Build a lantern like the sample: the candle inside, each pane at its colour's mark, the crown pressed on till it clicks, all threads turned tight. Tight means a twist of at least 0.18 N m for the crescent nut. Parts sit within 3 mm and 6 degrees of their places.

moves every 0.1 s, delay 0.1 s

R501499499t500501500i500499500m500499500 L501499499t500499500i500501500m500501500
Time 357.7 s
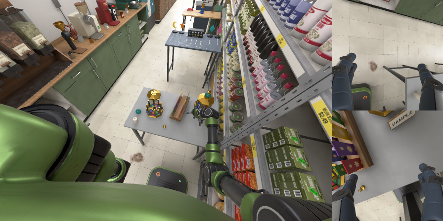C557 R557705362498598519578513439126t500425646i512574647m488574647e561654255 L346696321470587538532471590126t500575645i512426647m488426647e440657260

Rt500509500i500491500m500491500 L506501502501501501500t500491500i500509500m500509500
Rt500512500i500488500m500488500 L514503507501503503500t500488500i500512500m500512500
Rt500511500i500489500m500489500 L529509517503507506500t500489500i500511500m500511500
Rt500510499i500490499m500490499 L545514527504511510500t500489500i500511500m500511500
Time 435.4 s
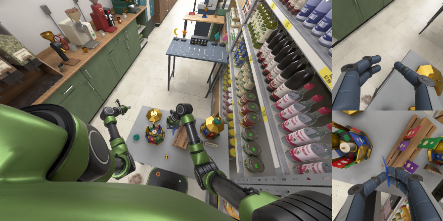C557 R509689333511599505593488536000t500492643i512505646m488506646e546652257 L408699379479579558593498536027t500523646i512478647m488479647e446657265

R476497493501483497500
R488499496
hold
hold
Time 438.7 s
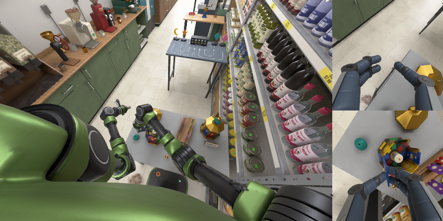C557 R460696331513599507583485553000t500492643i512505646m488506646e523640270 L409699379479578558593498536027t500523646i512478647m488479647e446657265

R501530498
R501541499
R501546499
R501545499
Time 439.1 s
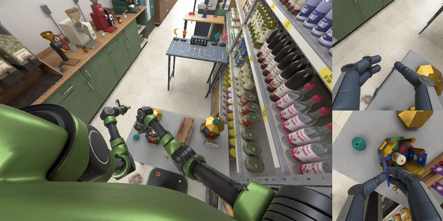C557 R460707331513599507583485553000t500492643i512505646m488506646e522640270 L409699379479578558593498536027t500523646i512478647m488479647e446657265

R501536498
R501525498
hold
R500505499
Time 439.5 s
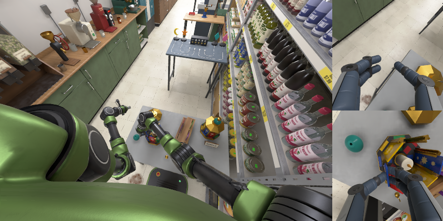C557 R460717331513599507583485553000t500492643i512505646m488506646e521638272 L409699379479579558593498536027t500523646i512478647m488479647e447657265

hold
hold
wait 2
R501501499t500520489i500480489m500482490
R501502499t500499500i500499500m500499500
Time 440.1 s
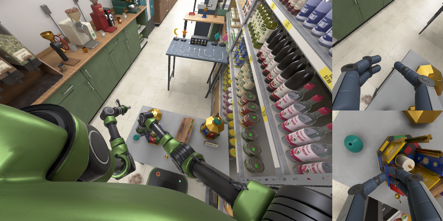C557 R460717331513599507583485553000t500492644i512506646m488506646e521638272 L409699379479578558593498536027t500523646i512478647m488479647e446657265

Rt500499500i500501500m500501500
R500500499t500498500i500503500m500503500
R501494499t500498499i500503499m500503499
R504487500501498501500t500492500i500511499m500510499
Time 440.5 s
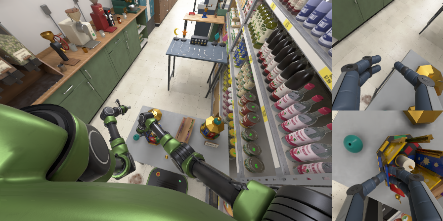C557 R460718331513599507583485553003t500488644i512509647m488509646e521638272 L409699379479578558593498536027t500523646i512478647m488479647e446657265

R514479503504491503500t500486501i500514500m500513500
R526474507507483504500t500490502m500511501
R540474512511473505500t500495501
R551477516514465505500i500502500
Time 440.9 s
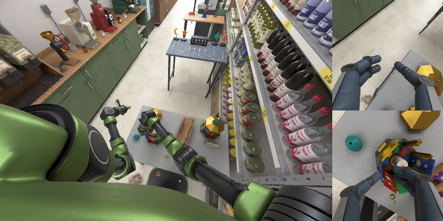C557 R466711334507599515576485564027t500477645i512522647m488521646e527643268 L409699379480579558593498536027t500523646i512478647m488479647e447657265

R559482519516460503500
R562487520517458499500
R562492521517458494500
R563495521516459490500
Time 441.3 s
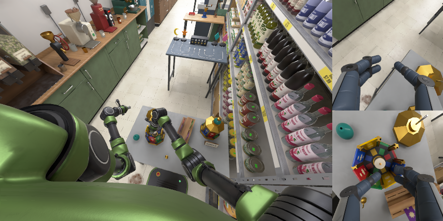C557 R483706341495595532543473586028t500477645i512522647m488521647e537648263 L409699379479578558593498536027t500523646i512478647m488479647e446657265

R564498523514459485500
R565499523511459481500
R565499524508459478500
R565499524505460476500
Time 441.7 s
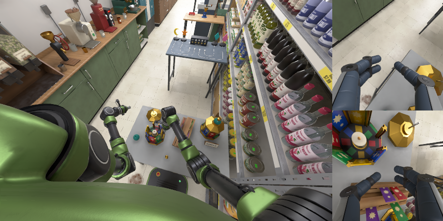C557 R502706349494590543498457590028t500477645i512522647m488521647e542650262 L409699379480578558593498536027t500523646i512478647m488479647e446657265

R565499524501460475500
R563499524497461474500
R561499524493461475500
R558500524490462477500
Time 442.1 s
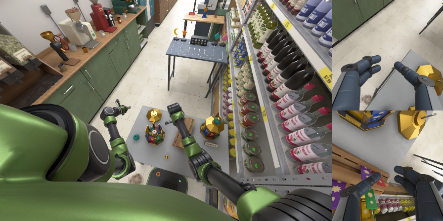C557 R522706357499591541451464579028t500477645i512522647m488521647e543648267 L408699379479578558593498536027t500523646i512478647m488479647e446657265

R552505521487463480500
R545512518486463483500
R533523513485465486500
R521532508486468489500
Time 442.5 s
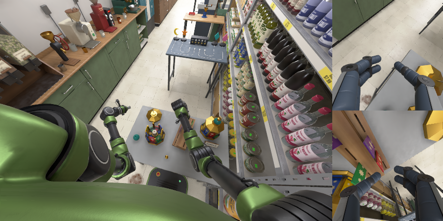C557 R536709363503596528419486557028t500477645i512522647m488521647e544644274 L408699379479579558593498536027t500523646i512478647m488479647e446657265

R510532503489477493500
R504526500493485496500
R501516499
R501508499
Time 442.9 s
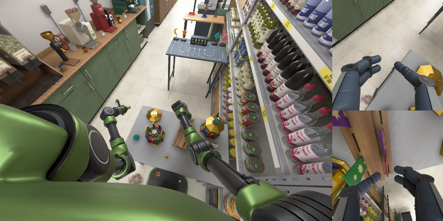C557 R539718364504598519408496540028t500477645i512522647m488521647e543641279 L408699379479579558593498536027t500523646i512478647m488479647e446657265

hold
hold
hold
R501506499t500504500i500496500m500496500
R500511499501499500500i500495500m500495500
